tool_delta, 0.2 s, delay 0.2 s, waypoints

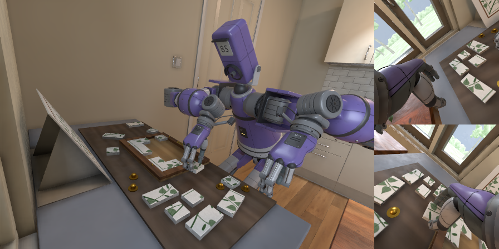R 63 313 550, 1 100 -2, -61 0 -79, 45, tips 16 17 124, 24 76 125, 7 76 125, -10 42 56. L 238 242 366, 0 100 0, 75 0 66, 56, tips 15 -11 124, 24 -82 126, 6 -83 125, -10 -40 66. Base. Camera 383, 3 30 95, 99 -11 0

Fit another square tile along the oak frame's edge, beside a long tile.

R464475486497507437486t501511499i499494499m500494499r500500500 L500500499500500500501t500500500i500500500r500500500 B500500500
